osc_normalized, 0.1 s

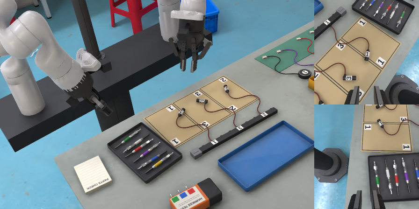R 485 -218 136, -1 39 -92, 100 -1 -2, 14. L 490 81 130, 18 -35 -92, -82 -56 5, 22. Camera 1265 -492 794, -67 38 -64, 58 80 -14

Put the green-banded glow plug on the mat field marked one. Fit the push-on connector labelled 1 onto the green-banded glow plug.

[0.058, 0.002, -0.120, 0.047, -0.013, 0.044, 0.66, 0.046, -0.064, -0.105, -0.027, -0.048, -0.081, 0.49]
